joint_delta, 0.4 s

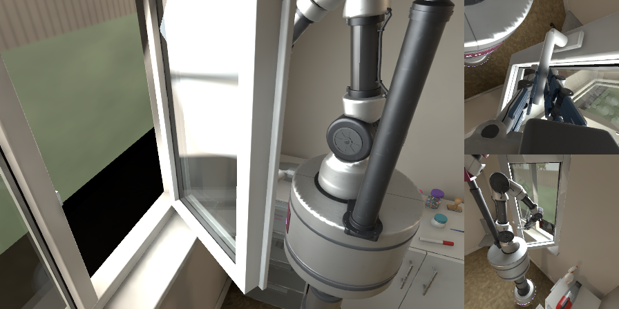R joints 21 4 139 -146 -66 -17, 256 54 1428, -16 61 -78, 48 74 47, 17. Torso joints 433. Camera 83 748 1905, 29 -78 -55, -94 -35 0

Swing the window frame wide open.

R561520476426460434484
